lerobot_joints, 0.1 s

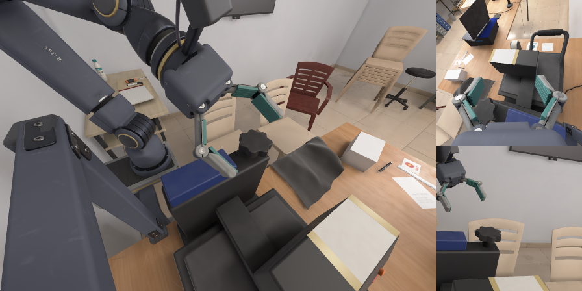R joints 40 -34 -13 133 -31 27 -134, 264 -301 1264, 39 -73 -56, -92 -30 -25, 96. Camera 151 -391 1406, 35 59 -73, 86 -51 0
{"j1.pos": 39.6, "j2.pos": -33.7, "j3.pos": -13.3, "j4.pos": 132.6, "j5.pos": -31.2, "j6.pos": 27.0, "j7.pos": -133.9, "grip.pos": 100}

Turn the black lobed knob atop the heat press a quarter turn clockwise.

{"j1.pos": 32.0, "j2.pos": -33.8, "j3.pos": -16.2, "j4.pos": 130.7, "j5.pos": -28.0, "j6.pos": 33.4, "j7.pos": -139.4, "grip.pos": 100}
